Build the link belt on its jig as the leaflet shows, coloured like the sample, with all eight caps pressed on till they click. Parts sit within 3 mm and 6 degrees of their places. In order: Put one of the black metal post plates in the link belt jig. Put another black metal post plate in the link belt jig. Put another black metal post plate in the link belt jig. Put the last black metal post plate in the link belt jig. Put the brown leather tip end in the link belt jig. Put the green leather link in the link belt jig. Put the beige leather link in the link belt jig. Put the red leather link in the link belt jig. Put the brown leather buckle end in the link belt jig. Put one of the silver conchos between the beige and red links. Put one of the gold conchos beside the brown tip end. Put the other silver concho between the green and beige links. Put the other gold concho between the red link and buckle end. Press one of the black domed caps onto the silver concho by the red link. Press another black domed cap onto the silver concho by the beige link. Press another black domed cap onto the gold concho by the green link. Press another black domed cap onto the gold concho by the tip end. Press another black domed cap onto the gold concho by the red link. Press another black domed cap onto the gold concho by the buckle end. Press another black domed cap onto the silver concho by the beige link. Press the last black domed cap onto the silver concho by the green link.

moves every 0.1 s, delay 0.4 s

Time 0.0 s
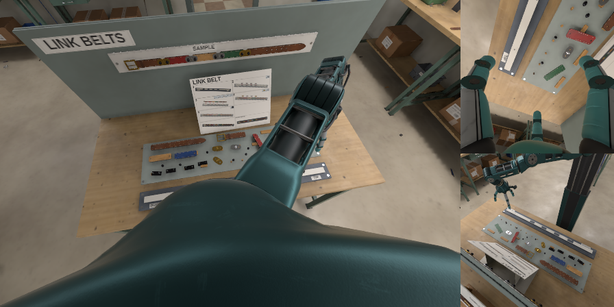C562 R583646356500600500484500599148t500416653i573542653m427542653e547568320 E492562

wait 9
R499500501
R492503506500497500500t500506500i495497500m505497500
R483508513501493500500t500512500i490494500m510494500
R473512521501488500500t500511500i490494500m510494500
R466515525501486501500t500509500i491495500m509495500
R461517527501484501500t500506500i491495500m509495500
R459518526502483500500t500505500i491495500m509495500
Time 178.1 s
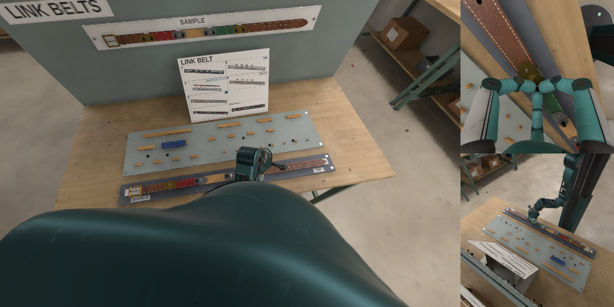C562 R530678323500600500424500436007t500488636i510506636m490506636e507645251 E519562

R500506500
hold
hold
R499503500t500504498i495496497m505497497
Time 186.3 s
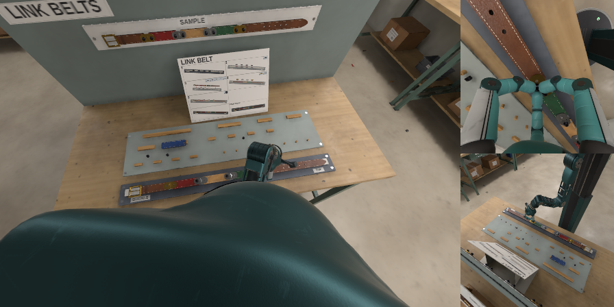C562 R538674324500600500423500436007t500488636i510506635m489506636e509644255 E519562

R500507500
R500506500
R500505500
R500504500
R499505500t500504498m507496495
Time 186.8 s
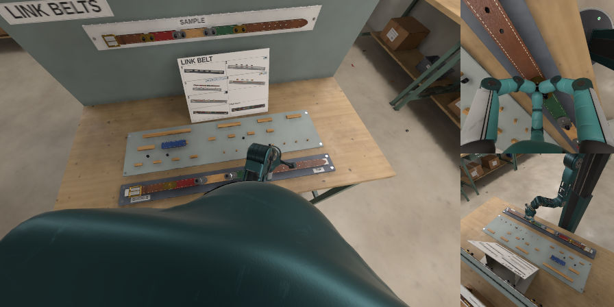C562 R538676324500600500423500436007t500488636i510506635m489506636e509645255 E519562

R499506500t500505497i493496495m508496494
R500507500i492496494m509495493
Rt500506497i491495494
R499506500
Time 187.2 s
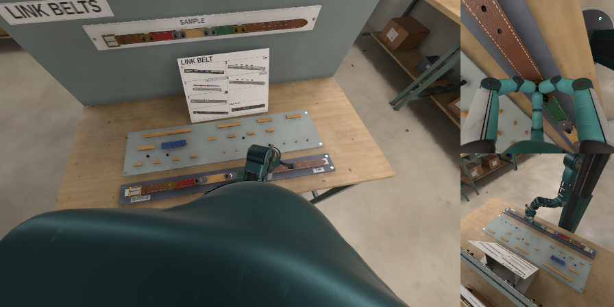C562 R538678325500600500423500436007t500488635i510506635m489506635e509645254 E519562

Ri491496494
hold
Rt500504498i493497496m507496495
R499504500t500501500i498499499m503499499
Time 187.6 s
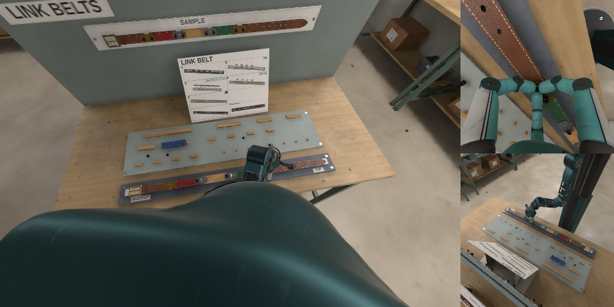C562 R539679325500600501423501436008t500488635i510506635m489506635e509645254 E519562

R499502500t500499500i501500500m499500500
R499500500t500498500i501501500m499501500
R499499500t500498500i502501500m498501500
R500496500
R500493500
R500490500t500499501i501501501m499501501
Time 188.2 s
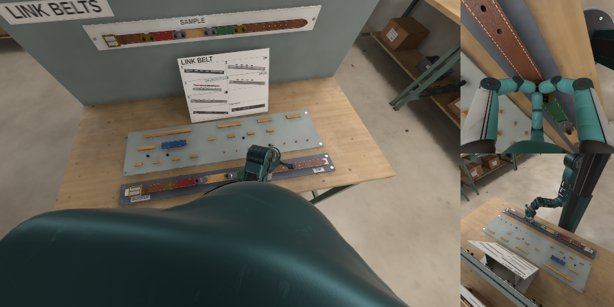C562 R538679325500600500423500436008t500487635i511506635m489506635e509645254 E519562

R501489502
R504491511500498500500t500499501i502501501m499501501
R507494522500495500500t500499501i501501501
R511497535500493500500
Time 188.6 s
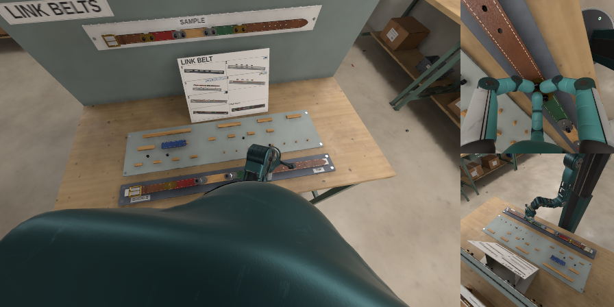C562 R538677325500600500423500436012t500486635i512507635m488507635e509645254 E519562

R515499544500491500500
R518500551500489500500
R518501552500489500500
R515505545501490500500
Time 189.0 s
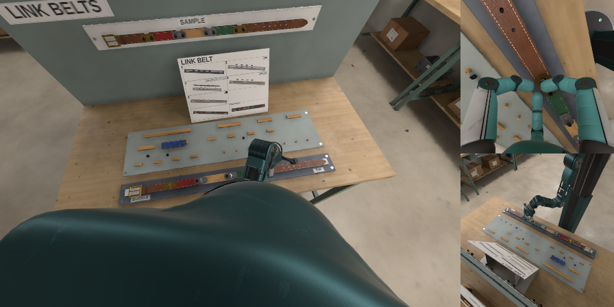C562 R539674329500600500426500433014t500485636i514508636m487508636e510644260 E519562

R511509535501492500500
R507510522501495500500
R504507512
R502504505501499499500
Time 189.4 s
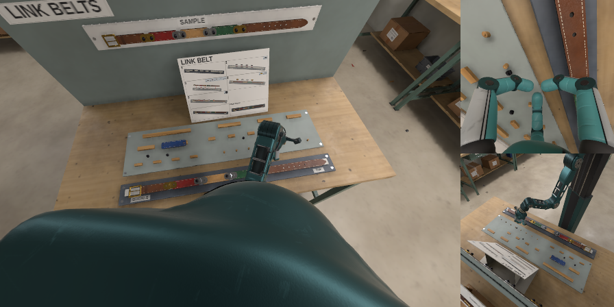C562 R546674349500600499436499423015t500484637i514508636m487508636e516639277 E519562

hold
R500501501
hold
hold
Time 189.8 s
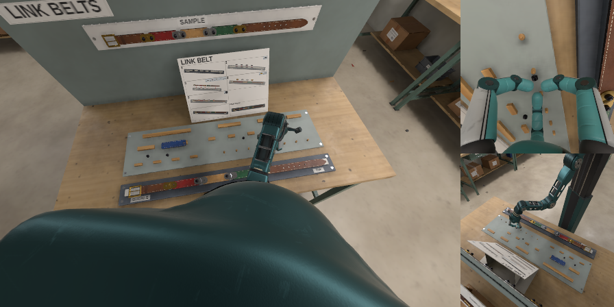C562 R549677359499600499442499419015t500484637i514508636m487508636e519635284 E519562

hold
R500494500502503500500t500494500i505503500m495503501
R500488501504507501500t500489500i510506500m490506500
R500488502507509502500t500486500i513507500m487507500
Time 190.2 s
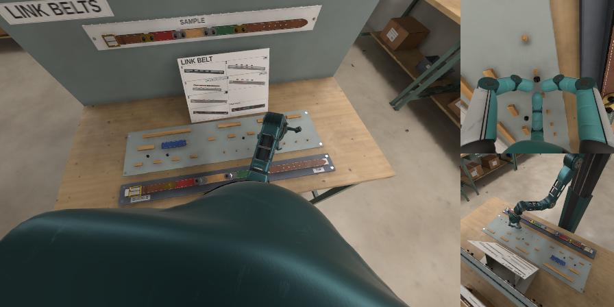C562 R549677360500600500442500418015t500484637i514508636m487508636e519635285 E519562

R500493502509510502500t500490500
R500499502511511502500
R499504502512512503500
R499507502511511503500
R500509501508509503500
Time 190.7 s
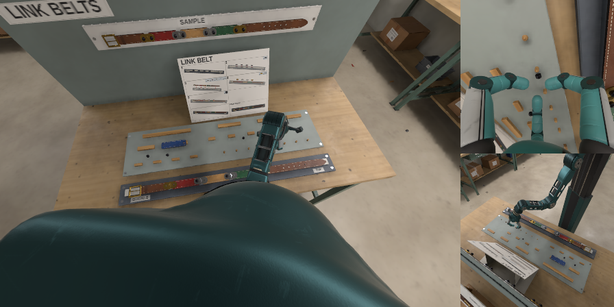C562 R549674361499600505436504423034t500474637i522513636m478512636e519636284 E519562

R500508502505506502500
R500506502502504501500
R500503501
hold
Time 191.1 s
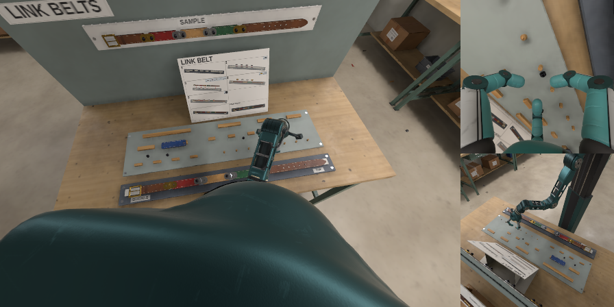C562 R549675362497598521425512435046t500469637i527516636m473516636e517639278 E519562

R500500500500500500500
hold
hold
R499507503
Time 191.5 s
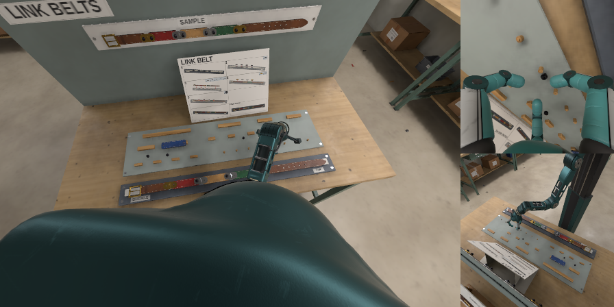C562 R549677363497597526420513441046t500469637i527516636m473516636e517639276 E519562

R499513505
R499513504
R500508502
R500505500
R500503500
R500502501
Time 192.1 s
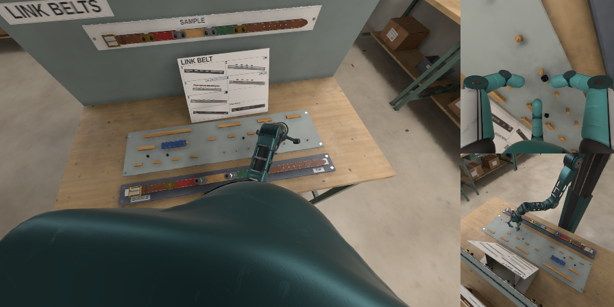C562 R549680364497597525420513441046t500469637i527516636m473516636e517639277 E519562

R500501502
R500500505
R500499507
R499499508
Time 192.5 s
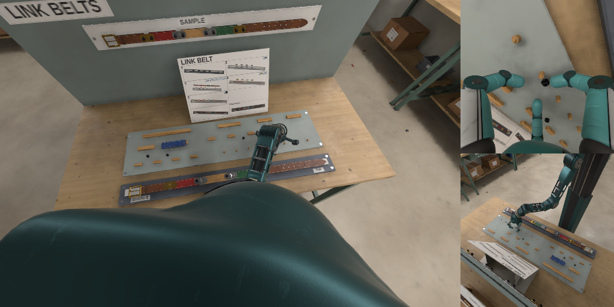C562 R549683364497597526420513441046t500469637i527516636m473516636e516639277 E519562

R499500508
R499500508
R499500508
R499500506
